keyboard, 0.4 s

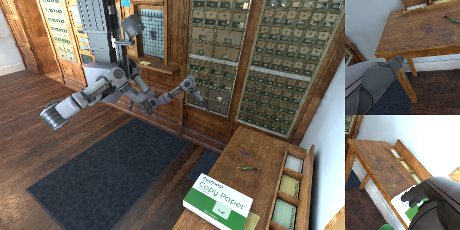R -164 545 862, 0 100 0, 98 0 -19, 96, tips 15 -12 123, 26 105 124, 5 106 125, -16 106 122, -40 102 103. L 188 781 1268, -25 94 -21, -97 -23 12, 29, tips 55 -104 75, 30 -141 100, 5 -154 102, -20 -142 101, -44 -120 88. Base. Camera 849, 1 55 83, 100 -1 0

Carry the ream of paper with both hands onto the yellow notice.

B 54 -95 -9.9
